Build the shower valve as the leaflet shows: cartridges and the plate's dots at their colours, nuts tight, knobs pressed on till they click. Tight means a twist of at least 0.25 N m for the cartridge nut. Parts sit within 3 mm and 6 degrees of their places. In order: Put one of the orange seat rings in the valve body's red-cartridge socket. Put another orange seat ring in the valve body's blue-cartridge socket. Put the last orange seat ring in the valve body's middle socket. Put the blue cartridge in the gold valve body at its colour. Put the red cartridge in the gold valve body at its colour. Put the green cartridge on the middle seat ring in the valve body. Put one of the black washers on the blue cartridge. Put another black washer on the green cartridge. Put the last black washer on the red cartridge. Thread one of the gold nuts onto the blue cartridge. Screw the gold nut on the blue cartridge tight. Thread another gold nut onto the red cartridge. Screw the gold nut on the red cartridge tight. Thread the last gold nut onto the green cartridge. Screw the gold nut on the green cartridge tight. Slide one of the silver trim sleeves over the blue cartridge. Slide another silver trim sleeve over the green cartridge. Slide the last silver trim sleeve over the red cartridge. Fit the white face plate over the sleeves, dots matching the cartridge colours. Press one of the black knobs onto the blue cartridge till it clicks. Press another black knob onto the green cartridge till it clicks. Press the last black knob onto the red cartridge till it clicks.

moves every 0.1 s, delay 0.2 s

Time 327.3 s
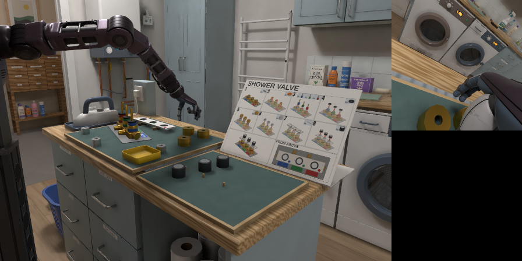C515 R491572559500600500593500536062t513502605i520576606m506577605r492534555l482533550e435486509

hold
hold
R497500501
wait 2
R498499500
hold
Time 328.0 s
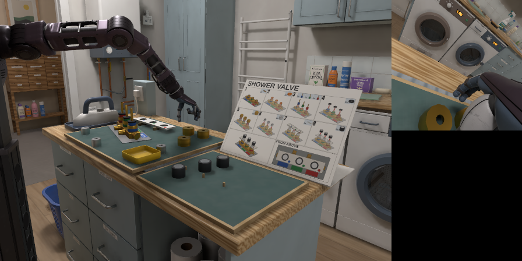C515 R491572559500600500593500536062t513502605i520576606m506577605r492534555l482533550e435486509

R498499500
R498503500
R498508500500501500500
R499515500
R499520501
R498521501
R498517500
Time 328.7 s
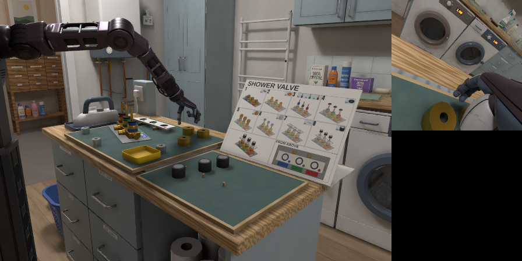C515 R491577559500600500594500535062t513502605i520576606m506577605r492534555l482533550e435489512

R498510499
hold
R498501500
hold
Rt500510500i500490500m499488500
